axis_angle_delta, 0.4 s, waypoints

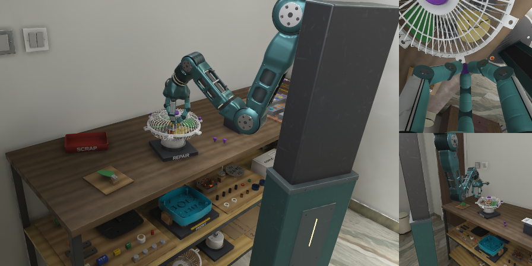R 385 220 1013, 0 0 -100, -91 -42 0, 8, tips 0 -13 151, 10 6 152, -10 6 151. Base. Camera -706 627 1530, 81 -38 -44, -39 -92 7

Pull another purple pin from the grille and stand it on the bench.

position: 3.3 -10.3 1.0; rotation: -0.01 0.00 -1.00 17.0; gripper: 0.9; thumb: 0.0 1.9 -1.1; index: -2.3 -1.6 -1.8; middle: 2.4 -1.4 -1.8
base: 0.0 0.0 0.0
